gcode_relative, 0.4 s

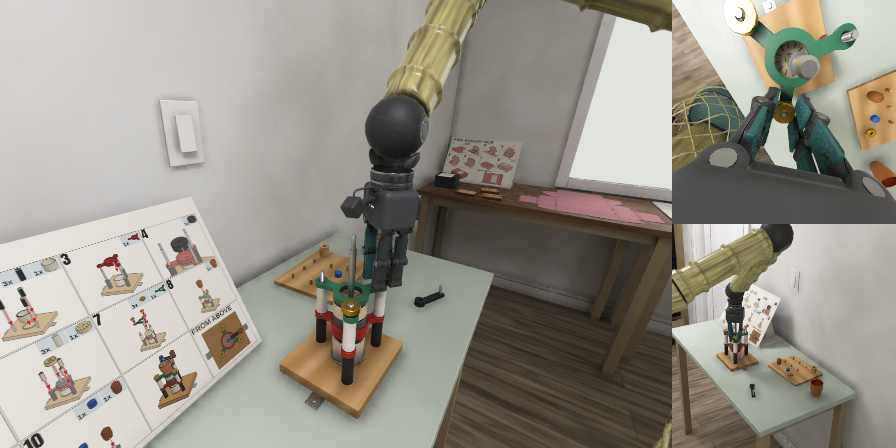R 689 -208 169, 0 1 -100, 32 -95 0, 23. Base. Camera 768 244 423, 0 -94 -35, -100 -1 3

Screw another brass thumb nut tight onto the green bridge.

G91 G1 X0.0 Y0.0 Z0.0 A-0.1 B0.2 C-45.1 S20.0
